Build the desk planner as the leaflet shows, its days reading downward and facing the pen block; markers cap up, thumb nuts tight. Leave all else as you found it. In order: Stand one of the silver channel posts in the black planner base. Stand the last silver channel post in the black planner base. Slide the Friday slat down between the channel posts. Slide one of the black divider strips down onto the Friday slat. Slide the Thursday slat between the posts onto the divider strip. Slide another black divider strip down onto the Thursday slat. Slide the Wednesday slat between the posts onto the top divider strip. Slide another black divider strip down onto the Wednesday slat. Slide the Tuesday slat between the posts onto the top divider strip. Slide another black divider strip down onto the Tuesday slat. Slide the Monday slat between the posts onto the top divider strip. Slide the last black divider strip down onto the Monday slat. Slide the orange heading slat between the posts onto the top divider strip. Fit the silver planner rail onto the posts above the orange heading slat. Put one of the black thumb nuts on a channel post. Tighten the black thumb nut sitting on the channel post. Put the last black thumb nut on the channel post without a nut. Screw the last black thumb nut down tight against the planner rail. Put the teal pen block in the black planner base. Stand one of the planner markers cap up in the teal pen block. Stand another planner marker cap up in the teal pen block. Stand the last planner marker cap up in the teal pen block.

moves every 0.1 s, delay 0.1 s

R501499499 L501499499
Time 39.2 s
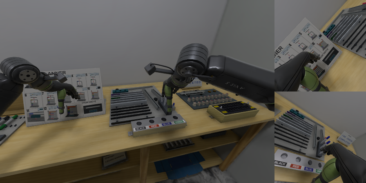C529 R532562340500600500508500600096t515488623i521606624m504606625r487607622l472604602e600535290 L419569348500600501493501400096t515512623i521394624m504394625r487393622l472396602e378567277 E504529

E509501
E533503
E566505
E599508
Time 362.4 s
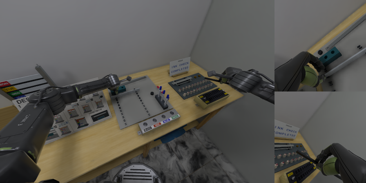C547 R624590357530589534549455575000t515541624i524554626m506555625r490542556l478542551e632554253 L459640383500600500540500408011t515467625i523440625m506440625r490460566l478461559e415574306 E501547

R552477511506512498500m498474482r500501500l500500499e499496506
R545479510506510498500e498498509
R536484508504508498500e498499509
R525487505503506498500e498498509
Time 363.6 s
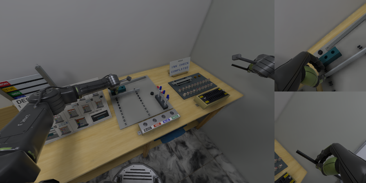C547 R655578364541584535563446556000t515541624i524554626m506554625r490543556l478542551e631552256 L458640383500600500540500408011t515467625i523440625m506440625r490460566l478461559e415575306 E501547

R496499498 L497500499
hold
hold
hold
L499507500500501499500
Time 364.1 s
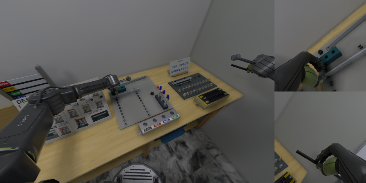C547 R654578363541584535563446556000t515541624i524554626m506554625r490543556l478542551e631552256 L458641383500600500540500408011t515467625i523440625m506440625r490460566l478461559e415575306 E501547

L498515501
L498519501
L499519500500500499500
L499517499
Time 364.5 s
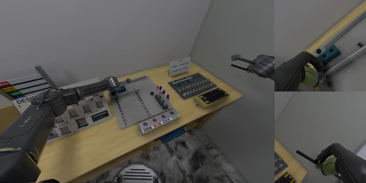C547 R654578363541584535563446556000t515541624i524554626m506554625r490543556l478542551e631552256 L458646384501600500539500408011t515467625i523440625m506440625r490460566l478461559e416578305 E501547

R499498499 L499511499
L499505499
hold
hold
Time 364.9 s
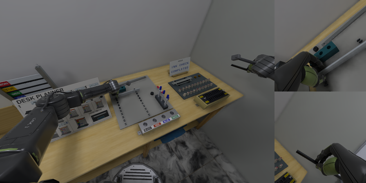C547 R655578363541584535563446556000t515541624i524554626m506554625r490543556l478542551e631552256 L458652384501600500539499408011t515467625i523440625m506440625r490460566l478461559e418580305 E501547

hold
Lt500494500i500505500m500505500
hold
Lt500494500i500505500m500505500
Lt500494500i500505500m500505500
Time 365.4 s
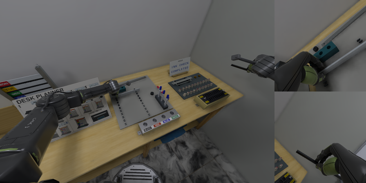C547 R655578363541584535563446556000t515541624i524554626m506554625r490543556l478542551e631552256 L458652384501600500539499408003t515462625i524444626m506444626r490460566l478461559e418580305 E501547

Lt501489496i499505498m500505497
Lt504468484i497515493m499514491r500500498l501500498
Rt511549464i492471483m498474481 Lt508453467i494524486m498522484r500500497
Lt509451463i493526485m498525483l501500497
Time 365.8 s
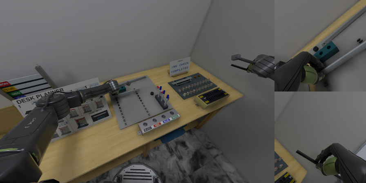C547 R655578363541584535563446556000t515541624i524554626m506554625r490543556l478542551e631552256 L458652384501600500539499408000t515460624i525446625m505445625r490460565l479461558e418580305 E501547

Lt509451463i493527484m498526483r500500497
R499495499500500501500 L500496499t509452464r500500497l500500498
R500491499498500503500 L500491499r500500497l500500498
R501485500496500505500 L499483499r500500497l500500498
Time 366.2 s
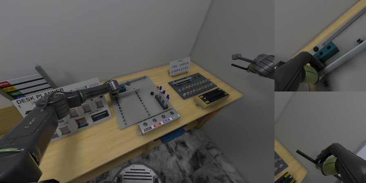C547 R655577363539585535564447556000t515541624i524554626m506554625r490543556l478542551e631552256 L458651384501600500539499408000t515458624i523445625m506445625r490460561l479461555e418580305 E501547

R501479500495500508500 L499474499
R501478500494500508500 L500465495500501500500i494528484r500499497l500499498e490482502
R501482500495500506500 L501458488500503500500e485478501
R499488499497500504500 L504454479500505500500e479479496
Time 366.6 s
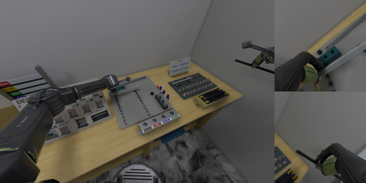C547 R655570364530591528569459560000t515541624i524554626m506554625r490543556l478542551e630550259 L458639382501600500538500408000t515458624i523445625m506446625r491459558l479460553e414575305 E501547

R499494498 L507454468500508500500r499499499l500499499e476480493
L509454462500510500500e476480491
L509454460499511499500e479481491
L509454460499511499500r500499499l500499499e481480491
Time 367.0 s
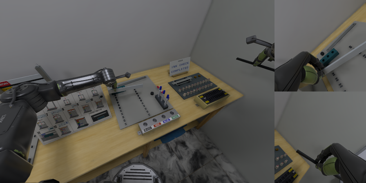C547 R655568364528593526570462560000t515541624i524554626m506554625r490543556l478542551e629549261 L462619369501600501526500404000t515458624i523446625m506445625r490459557l478459552e404566302 E501547

L509456460499511500500e484479492
L509455460499511500500
L508455460499512500500
L506456461500515500500
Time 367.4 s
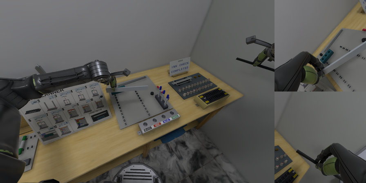C547 R655568364528593526570462560000t515541624i524554626m506554625r490543556l478542551e629549261 L466600352501600500510500400000t515458624i523446625m506446625r490458556l478458551e396557298 E501547

L503458462500521500500
L497466468499525500500
L491476476499529499500
L487486484499531499500
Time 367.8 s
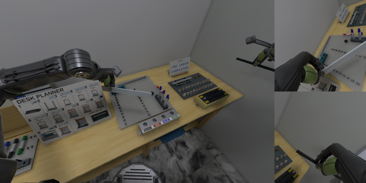C547 R655568364528592526570462560000t515541624i524554626m506554625r490543556l478542551e629549261 L466584337500600500478500403000t515458624i523446625m506445625r490458556l478458551e389550292 E501547

L484493490499531499500
L482499495500531500500
L481502497500531500500e485504479
L481502498500531499500e489502484
